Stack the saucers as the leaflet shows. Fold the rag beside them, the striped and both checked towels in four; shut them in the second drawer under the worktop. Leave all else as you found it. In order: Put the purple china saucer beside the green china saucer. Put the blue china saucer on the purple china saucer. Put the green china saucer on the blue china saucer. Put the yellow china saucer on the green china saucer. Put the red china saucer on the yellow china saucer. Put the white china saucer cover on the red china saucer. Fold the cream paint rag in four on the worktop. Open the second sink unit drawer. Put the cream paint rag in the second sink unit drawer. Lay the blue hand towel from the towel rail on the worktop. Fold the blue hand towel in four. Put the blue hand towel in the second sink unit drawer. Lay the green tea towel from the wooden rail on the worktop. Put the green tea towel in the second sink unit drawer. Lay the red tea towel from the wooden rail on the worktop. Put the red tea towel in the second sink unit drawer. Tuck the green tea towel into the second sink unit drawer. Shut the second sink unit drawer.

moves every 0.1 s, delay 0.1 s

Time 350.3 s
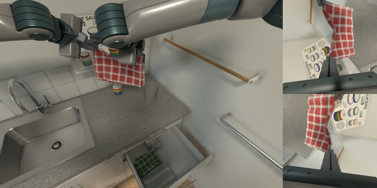C542 R498557376519558580514418556003e568500313 L449557388520557579487582444003e358520299 E510542

hold
hold
R501507504499497500500 L501507499499497500500
R500516510498494500500 L500517501498494500500
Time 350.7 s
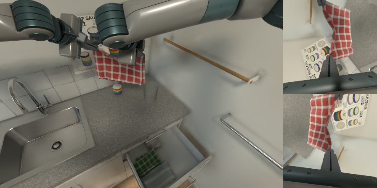C542 R498557376518558580513418556003e568501314 L448557388519558579487582444003e358520300 E510542

R499528519497491500500 L499529502497490500500
R499536524497488500500 L499537504496488500500
R499541527497487500500 L498542504496486500500
R498542528496486500500 L497543504496486501500e519504525
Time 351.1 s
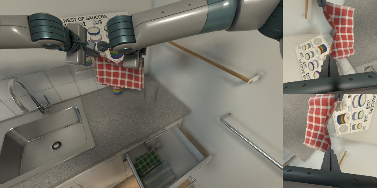C542 R497568384510561579506421560003e573509317 L448569390510561579495579439003e362522306 E510542

R497542527496486500500 L497543503496485501500e522503527
R497541527496486500500 L497543502496485500500e523505527
R497541526496485501500e514532509 L497544502495485500500e524508528
R497541527496485501500 L497544503495486500500e524511527
